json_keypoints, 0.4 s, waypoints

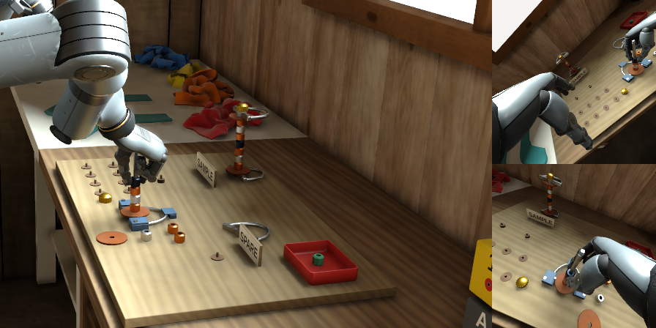R 519 46 103, -5 34 -94, 99 -7 -8, 5, tips 16 30 123, 25 59 125, 6 45 63, -14 42 56. L 441 300 240, -1 0 -100, -99 16 1, 96, tips 17 13 122, 29 -106 123, 6 -107 125, -18 -107 121. Base. Camera 116 -1359 630, 39 87 -32, 92 -39 7
{"right": {"points": [525.5, 5.7, 216.0, 506.6, 47.0, 104.2, 531.7, 45.3, 102.2], "thumb": [16.4, 30.4, 123.2], "index": [24.6, 59.5, 124.9], "middle": [5.6, 44.8, 63.1], "ring": [-13.5, 42.4, 56.4]}, "left": {"points": [442.5, 300.1, 360.1, 384.2, 309.5, 240.6, 498.6, 290.8, 239.5], "thumb": [16.9, 12.7, 121.9], "index": [29.1, -106.0, 123.5], "middle": [5.6, -106.9, 124.6], "ring": [-18.0, -107.0, 121.0]}, "base": [0.0, 0.0, 0.000]}

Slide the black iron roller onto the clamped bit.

{"right": {"points": [525.6, 5.7, 218.8, 505.9, 47.1, 107.1, 532.7, 45.3, 105.0], "thumb": [16.4, 29.3, 123.2], "index": [24.6, 60.6, 124.9], "middle": [5.6, 44.8, 63.0], "ring": [-13.4, 42.5, 56.3]}, "left": {"points": [442.3, 300.2, 360.1, 383.9, 309.7, 240.7, 498.4, 291.0, 239.6]}}
